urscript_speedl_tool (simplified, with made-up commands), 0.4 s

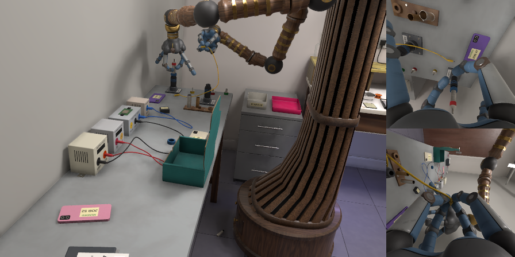R 83 361 1872, -23 15 -96, -65 -75 4, 10, tips 0 -13 178, 15 1 179, 1 16 178, -14 -1 178. L -74 492 1836, 8 99 9, -69 12 -72, 17, tips 0 19 163, 146 0 158, 0 -18 162, -146 0 158. Base. Camera 1465, 2 42 91, 100 -5 0

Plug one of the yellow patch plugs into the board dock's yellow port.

right: speedl(in_tool([-0.052, -0.053, -0.099, 0.12, -0.07, -0.05]), a=5)
right: rq_move(255)
right: set_thumb([0.000, 0.000, 0.000])
right: set_index([0.000, 0.000, 0.000])
right: set_middle([0.000, 0.000, 0.000])
right: set_ring([0.000, 0.000, 0.000])
left: speedl(in_tool([-0.047, -0.039, 0.136, -0.24, 0.02, 0.15]), a=5)
left: rq_move(232)
left: set_thumb([0.000, 0.000, 0.000])
left: set_index([0.000, 0.000, 0.000])
left: set_middle([0.000, 0.000, 0.000])
left: set_ring([0.000, 0.000, 0.000])
set_base([0.000, 0.000, 0.000])
